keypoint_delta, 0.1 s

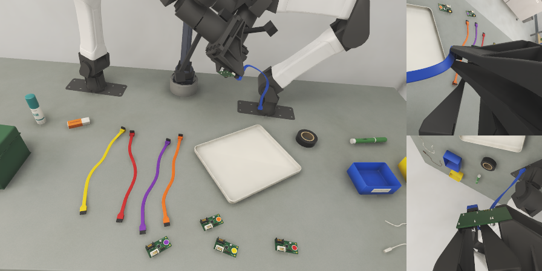R 114 335 553, 84 54 -7, -31 57 76, 13. L 82 346 575, -42 57 -70, -83 -55 4, 24. Camera 570, 6 71 70, 100 -9 0

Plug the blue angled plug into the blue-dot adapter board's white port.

R500500500499503504502497496 L500500500504503500496497500
